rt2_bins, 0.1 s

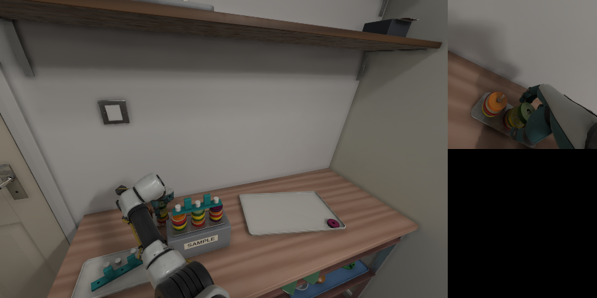R 700 -125 67, -1 0 -100, 90 -43 -1, 53, tips 15 14 125, 23 84 125, 7 79 125, -10 41 63, -21 39 57. Base. Camera 112 -50 622, 76 -48 -44, -52 -86 4

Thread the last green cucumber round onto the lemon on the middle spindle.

0 128 128 128 128 128 128 120 128 128 128 128 128 128 128 128 128 128 128 128 128 128 129 128 128 128
